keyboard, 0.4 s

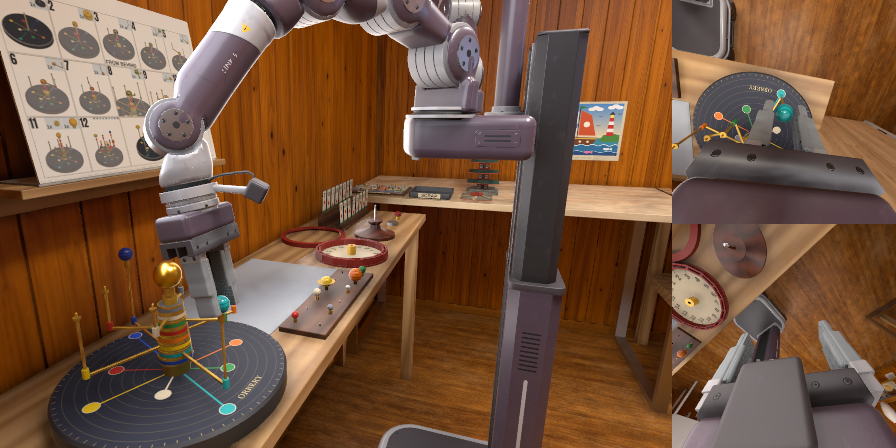R 308 129 1469, 0 100 0, 75 0 67, 94. L -153 232 507, 20 98 -8, -34 -1 -94, 30. Base. Camera 426, 0 24 97, 100 0 0

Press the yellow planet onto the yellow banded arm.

R> d1 L> d1 r1 z4
